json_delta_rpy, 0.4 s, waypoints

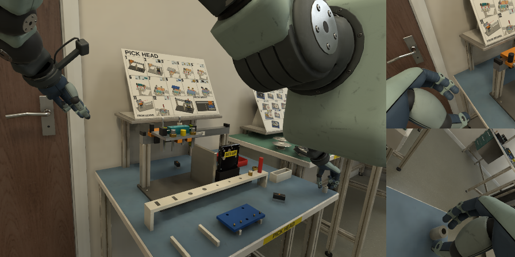R 236 -439 29, -1 0 -100, -49 -87 1, 30, tips 12 18 105, 20 60 105, 5 60 105, -8 34 55. L 477 374 313, -1 -57 -82, -100 0 1, 30, tips 12 -18 104, 20 -61 105, 6 -61 105, -9 -34 55. Base. Camera -100 471 401, 79 -58 -21, -58 -81 5

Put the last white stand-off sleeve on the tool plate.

{"right": {"position": {"x": 0.5, "y": -0.1, "z": -6.8}, "rotation": {"roll": -0.4, "pitch": -0.4, "yaw": 0.1}, "thumb": {"thumb_x": 0.6, "thumb_y": 1.4, "thumb_z": 0.0}, "index": {"index_x": 0.0, "index_y": 0.1, "index_z": 0.0}, "middle": {"middle_x": -0.1, "middle_y": -0.2, "middle_z": 0.0}, "ring": {"ring_x": 0.0, "ring_y": 0.1, "ring_z": -0.5}}, "left": {"position": {"x": 0.0, "y": 0.7, "z": -0.3}, "thumb": {"thumb_x": 0.1, "thumb_y": 0.2, "thumb_z": 0.0}, "index": {"index_x": 0.0, "index_y": -0.1, "index_z": 0.0}, "middle": {"middle_x": 0.0, "middle_y": -0.1, "middle_z": 0.0}, "ring": {"ring_x": 0.0, "ring_y": 0.1, "ring_z": -0.2}}, "base": {"forward": -0.2, "left": -0.2, "turn_left": 0.0}}
